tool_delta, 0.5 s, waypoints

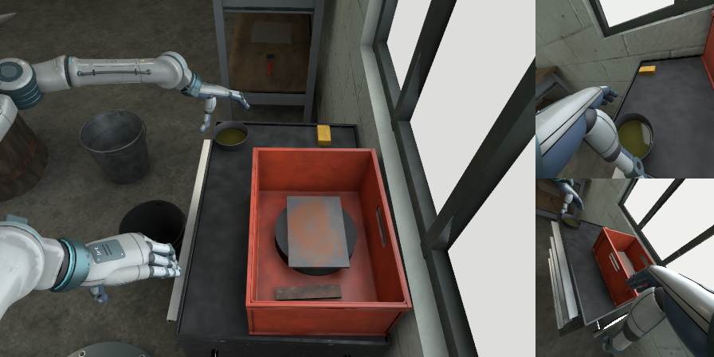R -207 565 265, 0 100 0, 81 0 58, 93, tips 15 -10 122, 21 103 119, 4 105 123, -13 105 119, -28 101 98. L -120 748 834, 20 95 -24, -78 0 -63, 93, tips 15 31 109, 21 -124 105, 4 -126 109, -13 -126 105, -30 -120 83. Camera 844, 0 77 64, 100 0 0

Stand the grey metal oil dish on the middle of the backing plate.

R500500500 L477488568501501500500t500500500r500500500l500500500
